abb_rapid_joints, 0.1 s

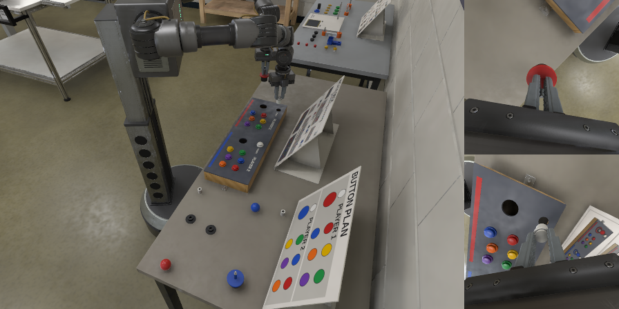R joints 92 -4 -119 67 -64 13 62, 571 -25 135, 0 0 -100, 98 20 0, 21. L joints 95 22 -116 97 -65 2 77, 522 181 151, 0 0 -100, -100 -3 0, 8. Torso joints 882. Base. Camera 316 -1189 907, 1 71 -70, 100 -3 -1
T_ROB_R: MoveAbsJ [91.6,-4.1,-118.8,66.9,-63.6,12.6,62.3], vmax, fine, tool0;
T_ROB_R: g_MoveTo 20.8;
T_ROB_L: MoveAbsJ [94.9,21.5,-116.3,96.9,-65.4,1.6,76.7], vmax, fine, tool0;
T_ROB_L: g_MoveTo 8.0;
Set_torso [881.7];
Set_base [0.0,0.0,0.0];

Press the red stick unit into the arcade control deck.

T_ROB_R: MoveAbsJ [90.4,-4.7,-119.5,65.2,-62.9,12.3,61.5], vmax, fine, tool0;
T_ROB_R: g_MoveTo 0.3;
T_ROB_L: MoveAbsJ [94.9,21.5,-116.3,96.9,-65.4,1.7,76.6], vmax, fine, tool0;
T_ROB_L: g_MoveTo 0.1;
Set_base [0.1,0.0,0.0];
